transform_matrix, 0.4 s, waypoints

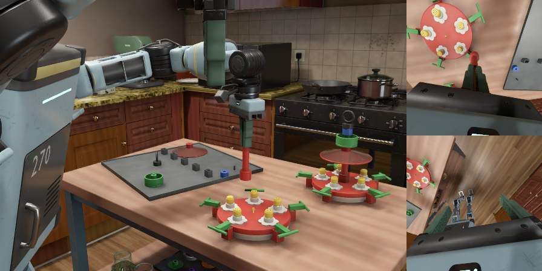R 423 -266 422, 0 0 -100, 0 -100 0, 110. L 530 235 183, 0 1 -100, -36 93 1, 6. Base. Camera 399 -795 473, 2 97 -25, 100 -2 -2
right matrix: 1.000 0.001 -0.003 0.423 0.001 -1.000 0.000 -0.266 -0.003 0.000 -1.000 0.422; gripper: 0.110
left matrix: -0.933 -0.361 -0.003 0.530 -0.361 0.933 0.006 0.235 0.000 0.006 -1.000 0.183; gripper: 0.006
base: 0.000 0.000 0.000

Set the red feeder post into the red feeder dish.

right matrix: 1.000 0.001 -0.001 0.423 0.001 -1.000 0.001 -0.266 -0.001 -0.001 -1.000 0.423
left matrix: -0.797 -0.604 -0.004 0.534 -0.604 0.797 0.005 0.141 0.000 0.007 -1.000 0.178; gripper: 0.000
